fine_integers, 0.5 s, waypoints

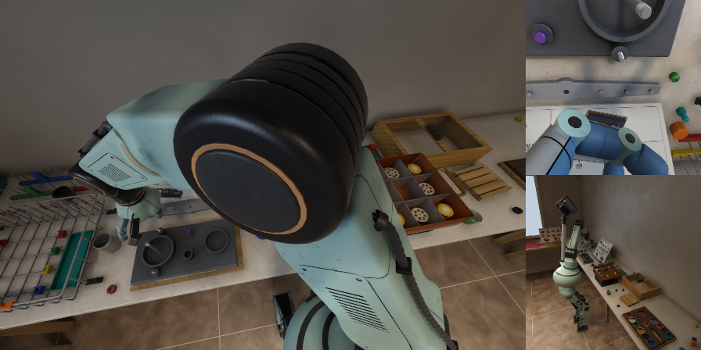R 318 456 149, 9 12 -99, 44 89 15, 84, tips 0 26 97, 71 41 147, -36 21 152. Base. Head -10 55. Camera 44 197 674, 57 -10 -82, -17 -98 0
31756,45613,14946,7045,29890,2190,8447,0,2627,9667,7126,4139,14658,-3626,2124,15196,0,0,0,-1746,9587

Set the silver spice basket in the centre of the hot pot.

31145,62129,11067,71,31278,3263,8439,0,2672,9731,7065,4073,14654,-3635,2083,15202,-3,-4,0,-1725,9595
